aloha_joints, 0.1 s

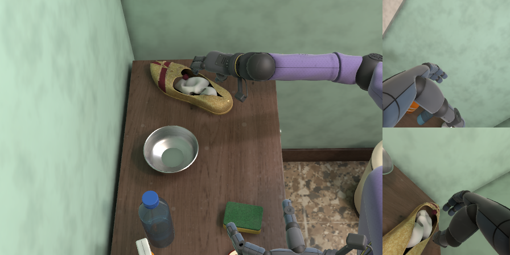R joints 19 66 -1 99 24 -58 34, 558 -609 120, 25 -38 -89, 88 -30 38, 49, tips 17 8 105, 26 73 106, 7 73 106. L joints 93 14 -54 132 23 -97 149, 457 -37 438, 43 -90 -11, -90 -44 5, 83, tips 17 11 104, 26 -92 107, 7 -92 107. Torso joints 265. Camera 515 298 1228, 6 -55 -83, -100 -2 -6
[1.615, 0.236, -0.944, 2.302, 0.397, -1.691, 2.609, 1.00, 0.017, 0.011, 0.104, 0.026, -0.092, 0.107, 0.007, -0.092, 0.107, 0.336, 1.155, -0.017, 1.720, 0.410, -1.008, 0.586, 0.59, 0.017, 0.008, 0.105, 0.026, 0.073, 0.106, 0.007, 0.073, 0.106, 0.265]

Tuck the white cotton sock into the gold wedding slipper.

[1.615, 0.237, -0.944, 2.302, 0.397, -1.691, 2.608, 1.00, 0.017, 0.011, 0.104, 0.026, -0.092, 0.107, 0.007, -0.092, 0.107, 0.071, 1.214, 0.233, 1.885, 0.450, -1.009, 0.646, 0.65, 0.017, 0.006, 0.105, 0.026, 0.075, 0.106, 0.007, 0.075, 0.106, 0.265]
